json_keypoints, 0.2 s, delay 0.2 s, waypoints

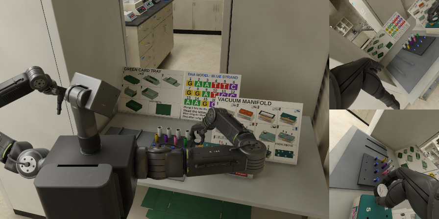R 449 -359 952, 1 0 -100, 70 71 1, 29, tips 12 17 105, 20 59 105, 5 59 105, -8 33 52, -17 31 48. L 399 206 1174, 0 0 -100, -91 42 0, 81, tips 13 10 103, 18 -89 104, 3 -90 105, -11 -90 102, -24 -88 86. Base. Camera -674 -291 1780, 86 6 -50, 5 -100 -4
{"right": {"points": [448.0, -358.8, 1071.9, 431.7, -376.0, 951.7, 466.3, -341.2, 952.1], "thumb": [12.4, 17.1, 104.5], "index": [20.2, 58.8, 105.3], "middle": [5.0, 58.6, 105.1], "ring": [-8.2, 33.4, 51.5], "little": [-16.6, 31.0, 48.4]}, "left": {"points": [398.8, 205.6, 1293.5, 353.3, 226.8, 1173.5, 444.5, 184.4, 1173.5], "thumb": [12.7, 10.3, 103.3], "index": [17.7, -89.0, 104.3], "middle": [3.3, -89.5, 105.2], "ring": [-10.5, -90.1, 102.1], "little": [-23.7, -87.9, 85.7]}, "base": [0.0, 0.0, 0.000]}

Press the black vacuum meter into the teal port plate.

{"right": {"points": [431.0, -409.5, 1051.9, 419.5, -421.4, 931.8, 444.2, -397.3, 932.0], "thumb": [13.6, 32.1, 100.5], "index": [19.0, 50.2, 103.4], "middle": [4.8, 50.9, 102.4], "ring": [-8.4, 33.6, 51.2], "little": [-16.3, 31.6, 48.1]}, "left": {"points": [399.1, 205.3, 1293.4, 353.7, 225.9, 1173.2, 445.4, 184.5, 1173.6]}, "base": [0.0, -0.1, -0.001]}
